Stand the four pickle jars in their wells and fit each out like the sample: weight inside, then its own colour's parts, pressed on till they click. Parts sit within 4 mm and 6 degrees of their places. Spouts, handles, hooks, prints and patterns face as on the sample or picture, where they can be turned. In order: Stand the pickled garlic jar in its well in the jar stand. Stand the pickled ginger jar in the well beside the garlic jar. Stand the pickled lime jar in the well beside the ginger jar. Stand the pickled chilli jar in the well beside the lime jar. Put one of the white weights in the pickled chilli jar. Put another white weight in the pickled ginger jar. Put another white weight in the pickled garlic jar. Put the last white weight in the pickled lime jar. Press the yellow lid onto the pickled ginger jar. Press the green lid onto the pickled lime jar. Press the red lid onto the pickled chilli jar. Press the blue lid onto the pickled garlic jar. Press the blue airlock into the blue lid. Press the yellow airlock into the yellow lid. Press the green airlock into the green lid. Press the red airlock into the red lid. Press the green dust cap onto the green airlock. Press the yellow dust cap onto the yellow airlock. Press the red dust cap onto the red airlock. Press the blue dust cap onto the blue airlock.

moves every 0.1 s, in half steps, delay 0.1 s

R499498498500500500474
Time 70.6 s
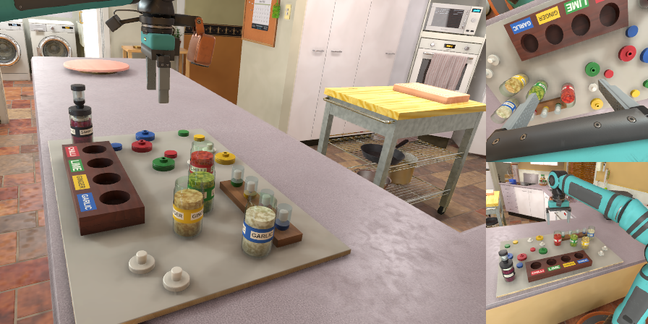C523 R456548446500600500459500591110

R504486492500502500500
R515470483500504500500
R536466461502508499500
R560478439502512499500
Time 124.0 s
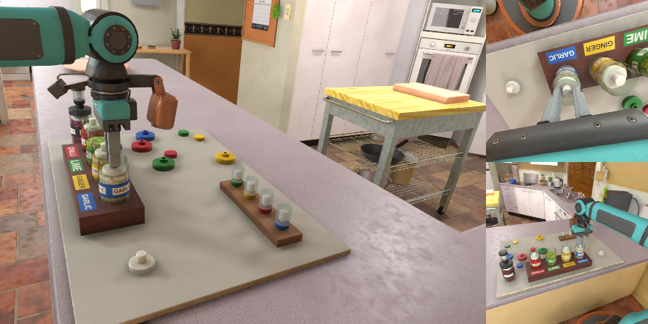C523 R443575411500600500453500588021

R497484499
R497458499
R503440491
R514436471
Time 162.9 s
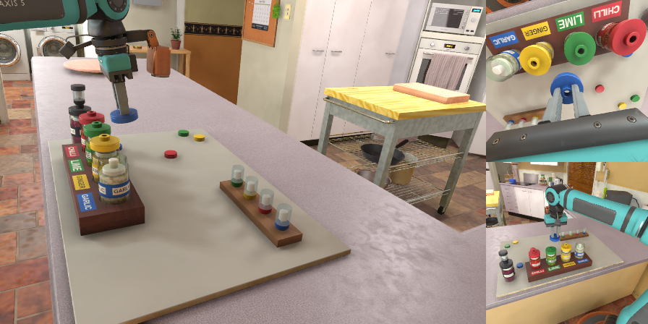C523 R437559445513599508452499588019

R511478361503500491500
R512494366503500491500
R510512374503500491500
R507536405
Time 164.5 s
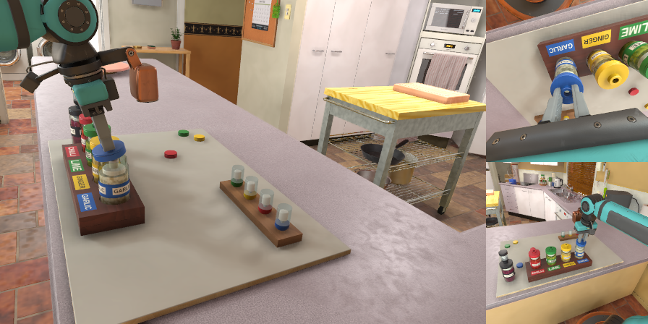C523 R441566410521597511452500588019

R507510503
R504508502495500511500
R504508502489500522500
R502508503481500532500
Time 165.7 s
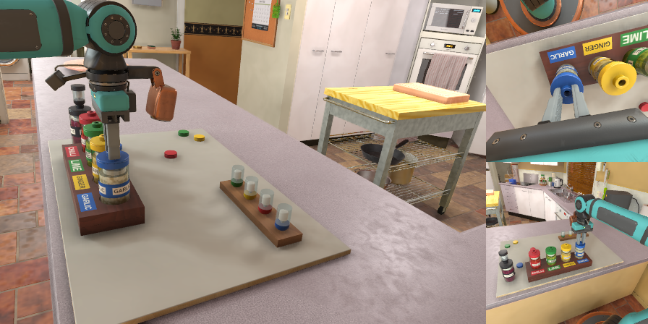C523 R443571411501600500452500588019

R498494501
R497490499
R497488499
hold
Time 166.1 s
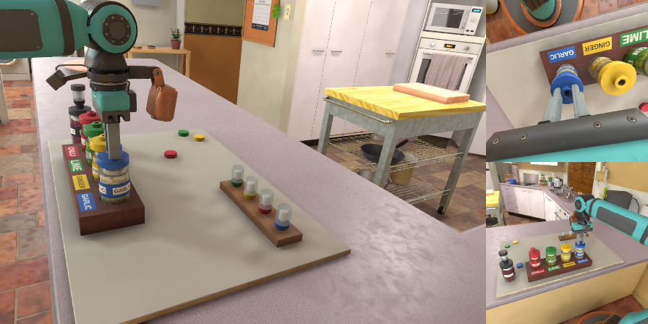C523 R443571411500600500452500588019

hold
R499494498
hold
R499498498
R497502499
R497504499500500500515
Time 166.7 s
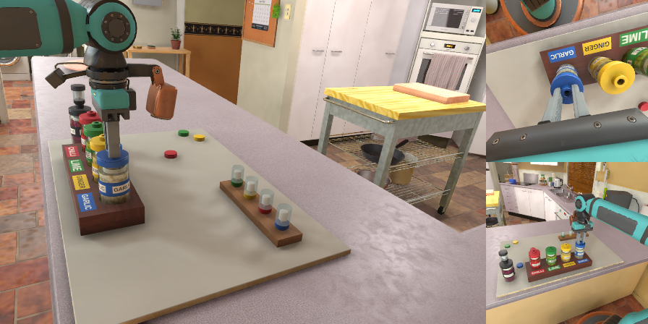C523 R443570411501600500452500588019

hold
hold
hold
R502484499
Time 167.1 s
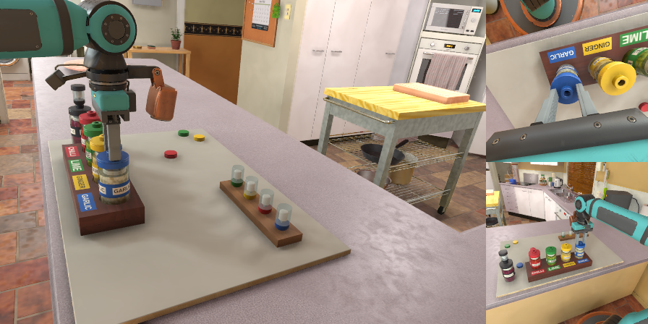C523 R443571411501600500452500588034

R504458499
R527440496
R558444492
R595466490500500500514
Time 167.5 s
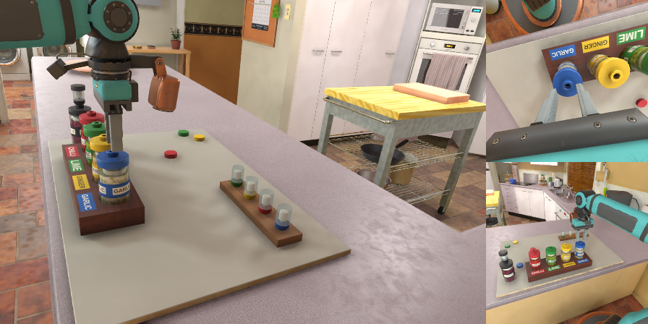C523 R445565411501600500452500588034

R623494488
R636514486
R642528484
R642532484
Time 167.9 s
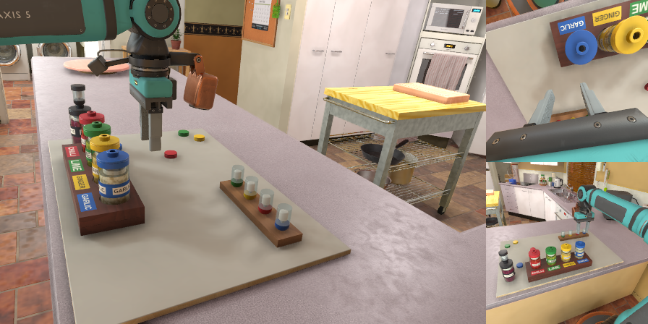C523 R464563409500600500452500588048

R642536484
R643536486
R643536486
R643536486
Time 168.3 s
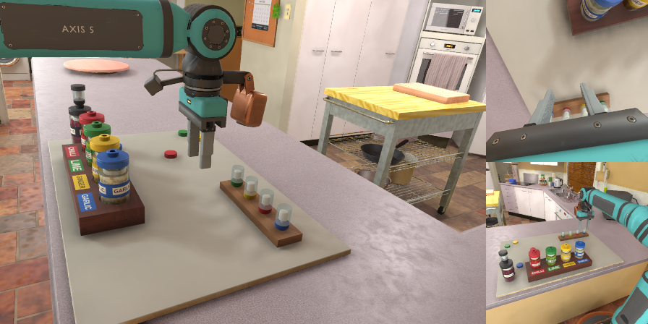C523 R488569406500600500452499588048

R643536486
R642538484
R641540485
R625546487
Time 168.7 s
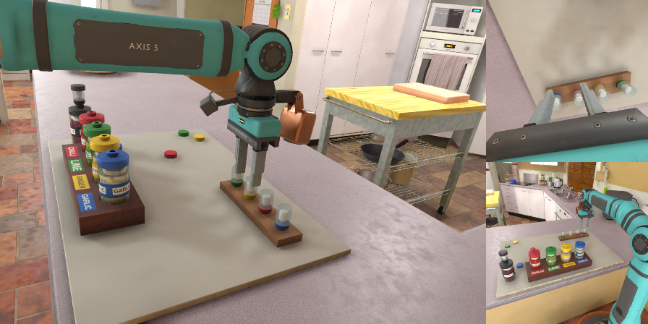C523 R511575404500600500452500588048

R600550489
R566542493
hold
R511508498
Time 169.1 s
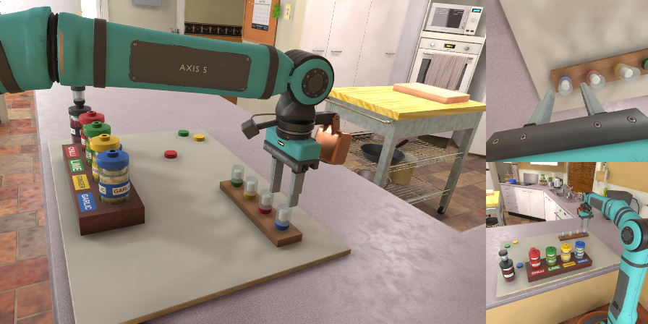C523 R528583403500600500452500588048

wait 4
R498498501
hold
hold
R497526499
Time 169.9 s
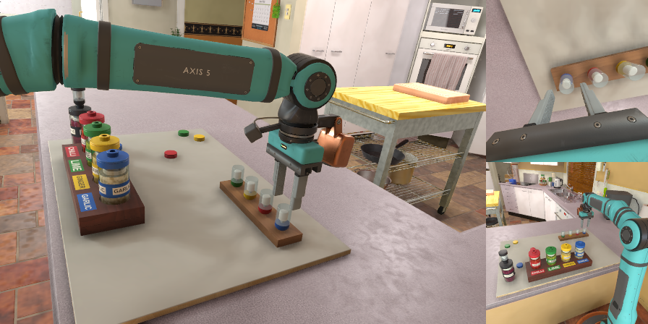C523 R528584403500600500452500588048

R497550499
R497562499
R497552499
R497534499
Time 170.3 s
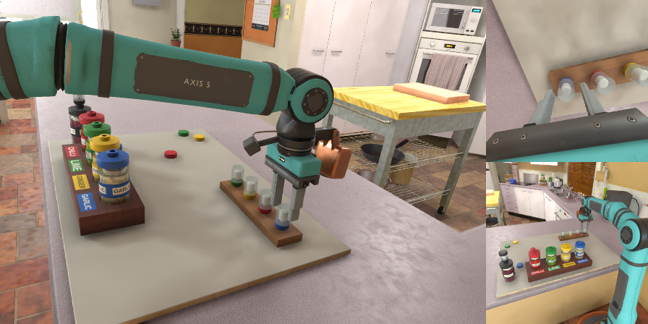C523 R528592403500600500452500588048

R497518499500502500500
hold
hold
hold
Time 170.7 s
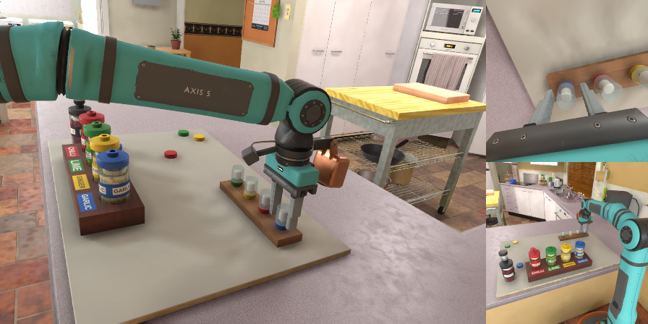C523 R528595403500600500453500588048

R497498499500498500460
R497498499500498500460
R497498499500500500465
hold
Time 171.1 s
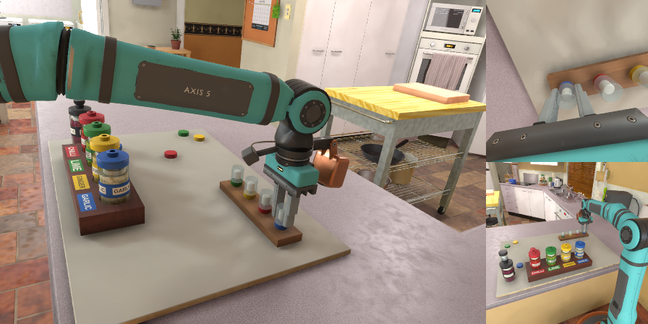C523 R528595403500600500452500588029

R497494499
R497470499
R494442499
R474416501
R447404505
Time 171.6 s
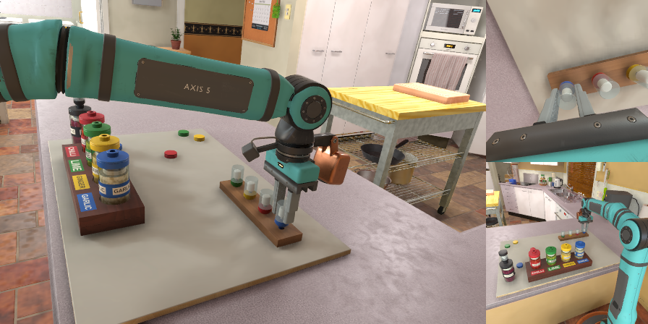C523 R528592403500600500453500588029

R415410508
R392422509
R377438512
R370450512
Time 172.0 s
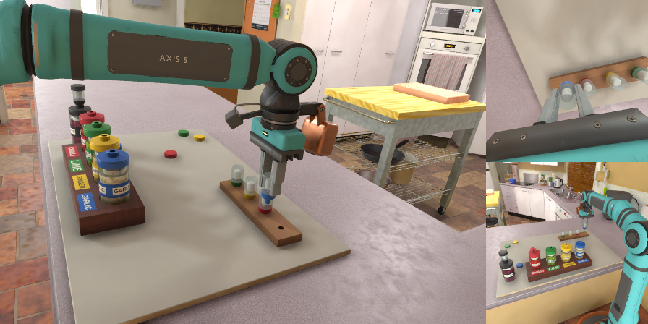C523 R517578404500600500453500588029

R367456512
R367458512
R367458512
R367458512
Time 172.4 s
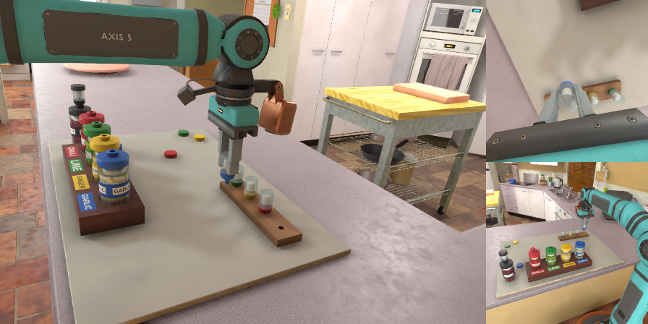C523 R496570406501600500453500588029

R367458512
R366458510
R366458510
R366460510
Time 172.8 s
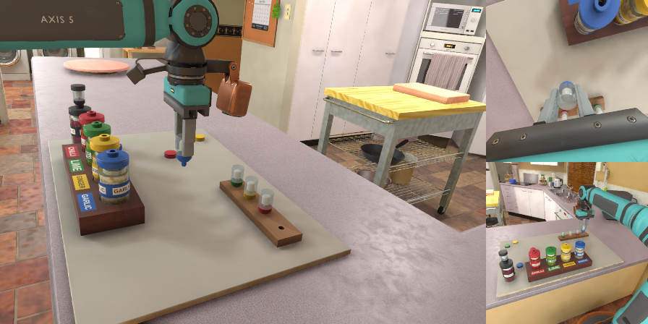C523 R475564408501600500453500588029

R367464512
R371472511
R392486509
R417502506
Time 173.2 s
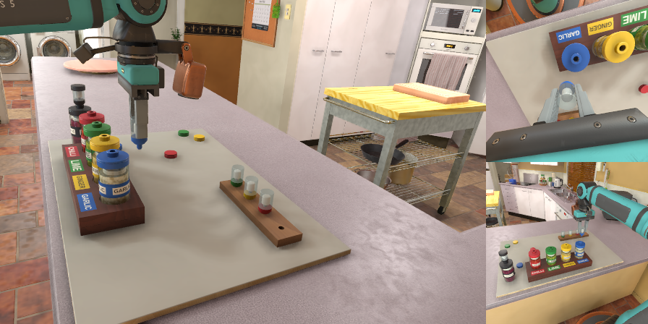C523 R453558410501600500453501588029

R452508504
R477506502
hold
hold
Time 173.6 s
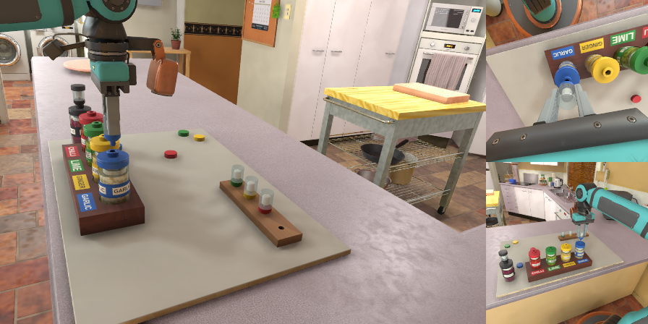C523 R443558411500600500453500588029

hold
R497504499
R496512498
R496520498
R496524498
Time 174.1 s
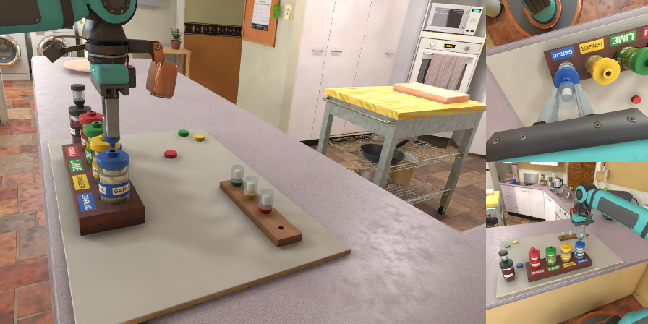C523 R442560411500600500453500588029

R499530498
R499536498
R499534498
R497530499
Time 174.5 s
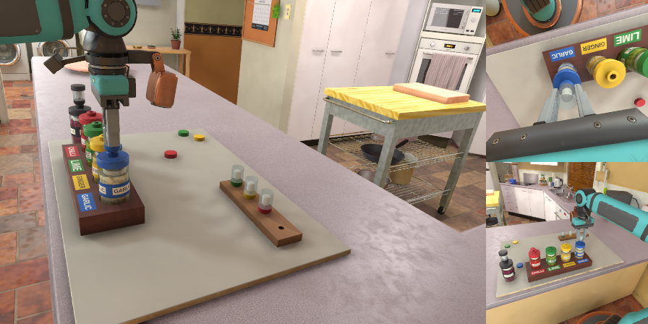C523 R443564411500600500453500588029

R497530499
R497528499
R497510499
R497492499
R497488499
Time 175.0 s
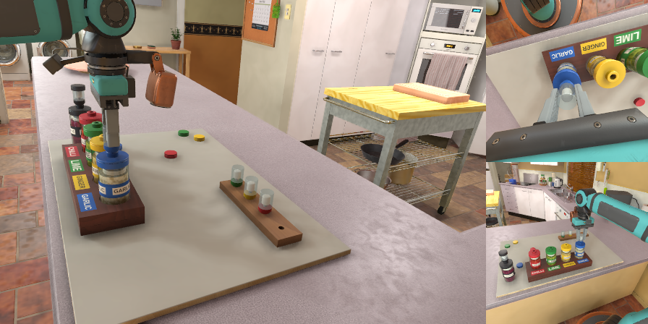C523 R442564411500600501453500588029

hold
hold
hold
hold
